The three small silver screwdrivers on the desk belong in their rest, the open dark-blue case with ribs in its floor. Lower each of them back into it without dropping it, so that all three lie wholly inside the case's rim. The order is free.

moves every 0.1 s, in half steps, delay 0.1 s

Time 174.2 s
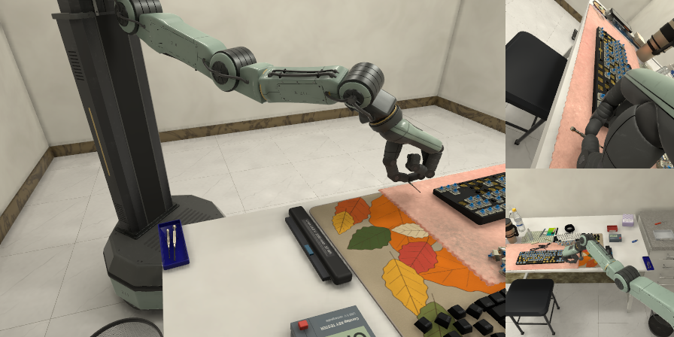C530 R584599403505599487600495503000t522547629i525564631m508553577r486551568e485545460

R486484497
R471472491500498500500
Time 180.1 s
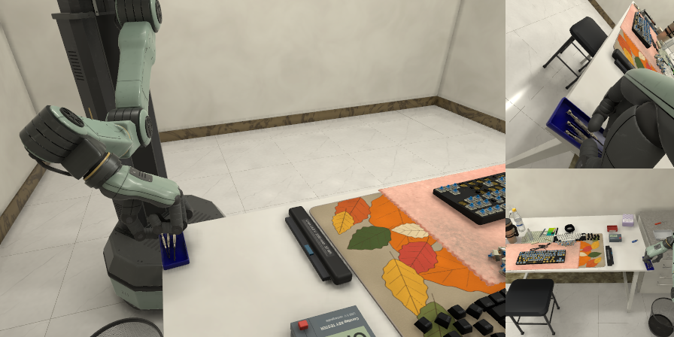C530 R452602367504599485596500528004t522540629i524573630m508553589r487549580e416576442

R492446520489500483500t501489501i499510500
R487442534483500476500t500491502i499508500
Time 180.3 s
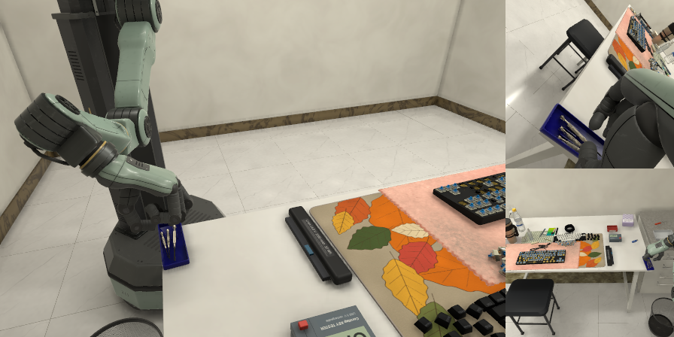C530 R452597368507598483596498528010t522536629i523578631m508553589r487549580e416576442

R483452550482500475500t500495500
R483464559485500476500t500498499
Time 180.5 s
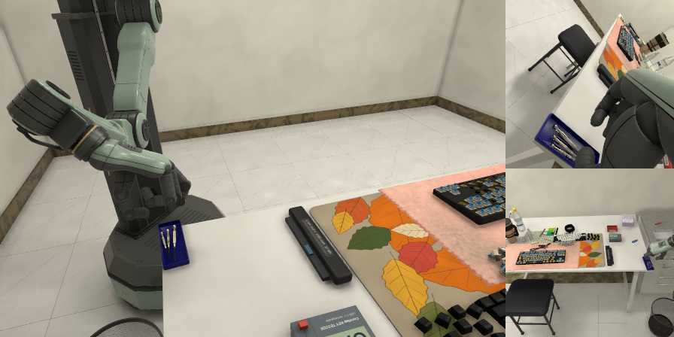C530 R451590371516596476595491529020t522529630i523584631m508553590r487549580e412580445

R484478557490500481500
R486488549491500486500
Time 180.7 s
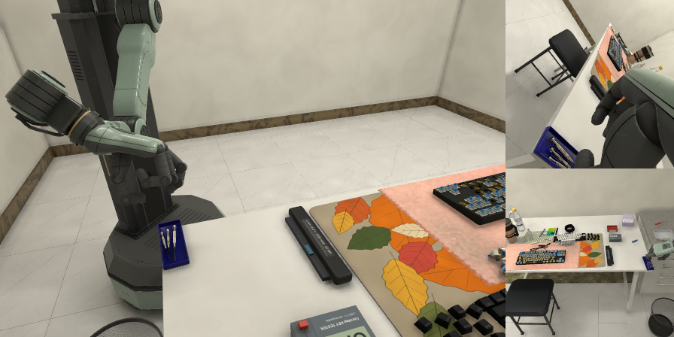C530 R450586377524592470594485529023t522527629i522585631m508553590r487549580e409586450

R491494529
hold
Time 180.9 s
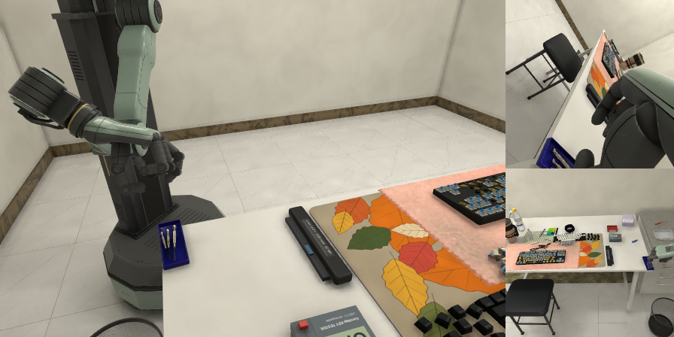C530 R448584383529590466594481530023t522527629i522586631m508553590r487549580e407590455

hold
hold
